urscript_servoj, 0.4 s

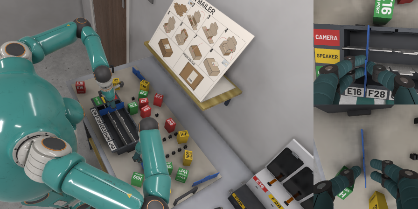R joints 68 76 -61 128 83 -84 69, 358 -245 93, 0 0 -100, 100 -2 0, 15, tips 0 -16 146, 12 15 147, -12 15 147. L joints 90 47 -79 127 -104 89 10, 350 85 103, 14 8 -99, 0 -100 -8, 0, tips 0 8 145, 12 -7 146, -12 -7 146. Torso joints 471. Base. Camera 92 -623 990, 40 52 -76, 85 -51 10
servoj([1.1819, 1.3228, -1.0723, 2.2333, 1.4537, -1.4689, 1.2017]) # right
rq_move(225) # right
set_thumb([0.000, -0.016, 0.146]) # right
set_index([0.012, 0.015, 0.147]) # right
set_middle([-0.012, 0.015, 0.147]) # right
servoj([1.5775, 0.8191, -1.3766, 2.2201, -1.8076, 1.5577, 0.1715]) # left
rq_move(255) # left
set_thumb([0.000, 0.008, 0.145]) # left
set_index([0.012, -0.007, 0.146]) # left
set_middle([-0.012, -0.007, 0.146]) # left
set_torso([0.471])
set_base([0.000, 0.000, 0.0000])

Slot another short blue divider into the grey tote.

servoj([1.1682, 1.3198, -1.0794, 2.2377, 1.4357, -1.4594, 1.2064]) # right
set_thumb([0.000, -0.016, 0.145]) # right
set_index([0.012, 0.016, 0.147]) # right
set_middle([-0.012, 0.016, 0.147]) # right
servoj([1.5639, 0.8098, -1.3887, 2.2085, -1.8243, 1.5527, 0.1677]) # left
set_thumb([0.000, -0.003, 0.139]) # left
set_index([0.012, 0.002, 0.142]) # left
set_middle([-0.012, 0.002, 0.142]) # left
